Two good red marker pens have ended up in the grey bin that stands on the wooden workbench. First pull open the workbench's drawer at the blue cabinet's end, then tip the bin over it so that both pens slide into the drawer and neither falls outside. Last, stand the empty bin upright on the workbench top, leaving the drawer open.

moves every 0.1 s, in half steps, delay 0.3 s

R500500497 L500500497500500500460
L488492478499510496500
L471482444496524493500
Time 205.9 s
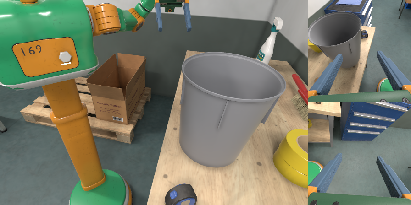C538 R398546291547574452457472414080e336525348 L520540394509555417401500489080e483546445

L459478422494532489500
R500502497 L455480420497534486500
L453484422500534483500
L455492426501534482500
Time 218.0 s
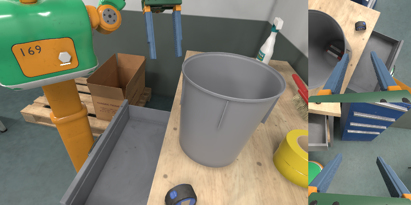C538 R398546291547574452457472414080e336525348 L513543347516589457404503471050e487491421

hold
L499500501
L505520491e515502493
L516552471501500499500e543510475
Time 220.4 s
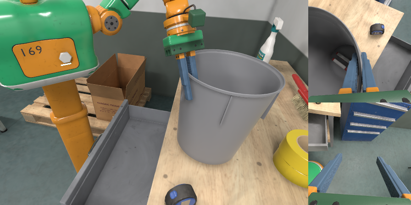C538 R399546290547575453457472414080e336525348 L527562335524588460407509465007e506497408

L499492499499502496500
hold
L500496503
hold
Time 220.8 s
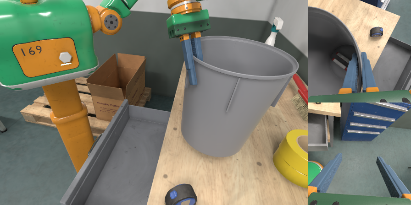C538 R398546291547575452457472414080e336525348 L528553336523588458405510469007e505497411

L487486507499502504500
L466470512492504517500
L454458514486506526500
L451456517486506529500
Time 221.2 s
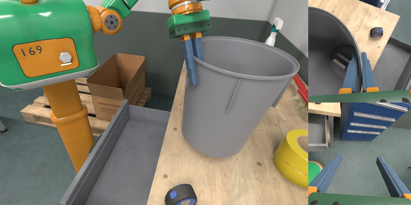C538 R398546290547575453457472414080e336525348 L528553336522588458405509469007e505498411

L452460518486504529500
L452466515486502529500
L452472515488502530500
L452480515489500531500
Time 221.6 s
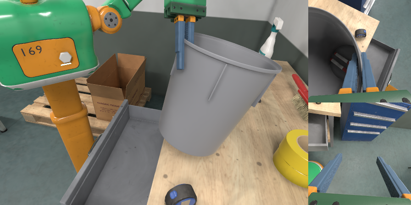C538 R398546291547575453457472414080e336525348 L519545339500586449405485473007e506503417

L452488515489498531500
L452494515489496531500
L454500516491496530500
L452508518491498530500
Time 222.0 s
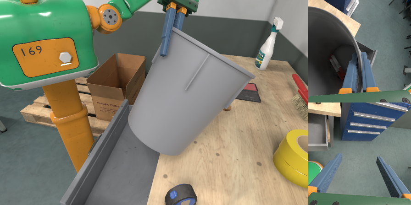C538 R398546290547575453457472414080e336525348 L509540342480578441412459476007e508511422

L452516518492498531500
L457520519492496531500
L461524518494494530500
L462528516494494530500
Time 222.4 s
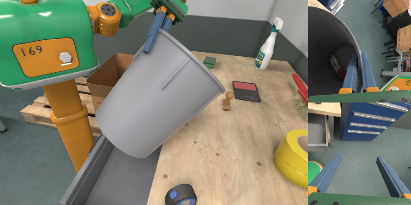C538 R398546291547575453458472414080e336525348 L500541345463564432426435480007e508521429

L466532515495494531500
L471534513495494531500
L473534513495494531500
L478534512492494531500
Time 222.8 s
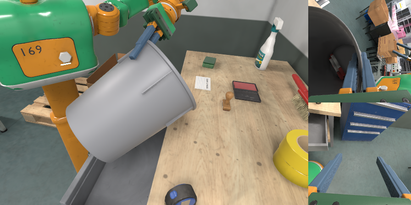C538 R398546291547575453457472414080e336525348 L491546347453546425446417483007e499523437

L480534509492492531500
L485534507491492530500
L490534507489494528500
L496532504488494530500
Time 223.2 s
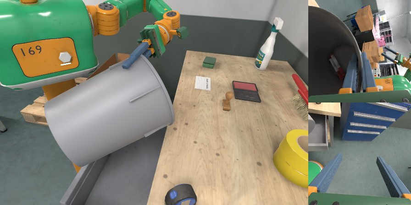C538 R398546291547575453457472414080e336525348 L486554349449526418470405489007e494526441

L500530503489492528500
Re500500500 L503524503491494524500e508534494
L506520500489494523500e510534493
L507516498486494523500
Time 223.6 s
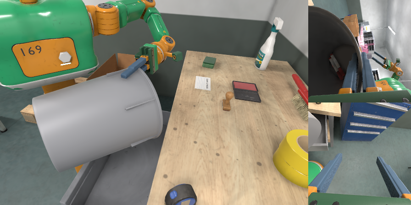C538 R398546291547575453457472414080e336525348 L485561350451504413493400500007e494533442

L510514498486494523500e532516478
L513510501488496521500e573482448
L516510498488494521500
L520512494485492522500
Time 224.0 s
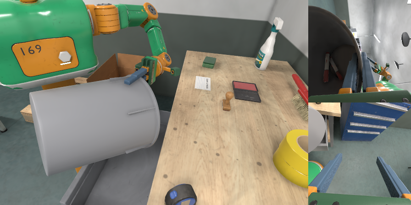C538 R398546291547574452457472414080e336525348 L486565350457486411509401511007e496540440

L520512494485494522500
L517512494483494523500
L510508496486496517500
hold
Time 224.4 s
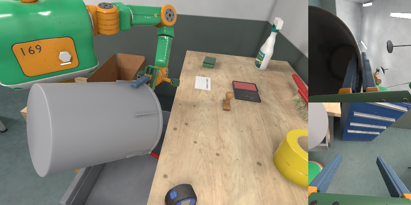C538 R398546291547574452457472414080e336525349 L491567349467470411523405523007e513538425

L497496503497502503500
hold
hold
hold
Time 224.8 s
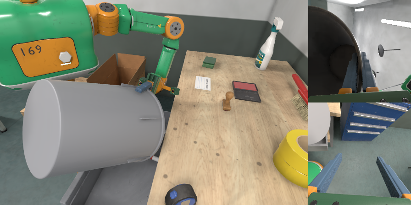C538 R398546290547575452457472414080e336525348 L493569348472462412530409529007e518544413

hold
hold
hold
hold
